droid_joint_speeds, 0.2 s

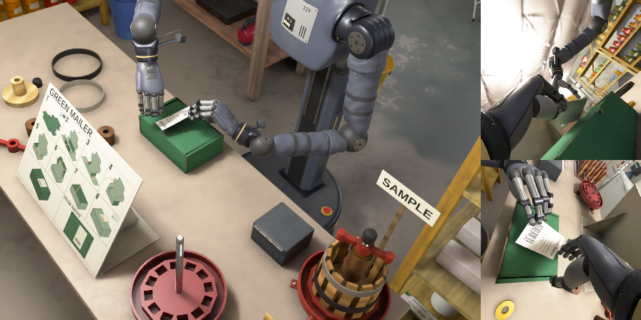R joints 81 36 -84 89 90 -63 -19, 565 -93 134, -2 -16 -99, 33 93 -16, 52, tips 15 14 125, 21 80 126, 4 81 126, -12 81 122, -27 82 109. L joints -1 12 -17 105 117 -39 -108, 483 -3 129, 60 -73 -32, -3 39 -92, 0, tips 15 -43 124, 20 -53 126, 4 -53 125, -12 -48 122, -28 -50 110. Torso joints 688. Base. Camera 1146 917 1140, -47 -50 -73, -79 61 10

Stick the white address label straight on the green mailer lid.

[0.08, -0.14, 0.01, -0.14, 0.16, -0.24, -0.23, 0.46, 0.000, 0.000, 0.000, 0.000, 0.000, 0.000, 0.000, 0.000, 0.000, 0.000, 0.000, 0.000, 0.000, 0.000, 0.000, -0.28, -0.16, -0.17, 0.16, 0.23, 0.56, -0.60, 1.00, 0.000, 0.000, 0.000, 0.000, 0.000, 0.000, 0.000, 0.000, 0.000, 0.000, 0.000, 0.000, 0.000, 0.000, 0.000, -0.002, 0.000, 0.000, 0.00]
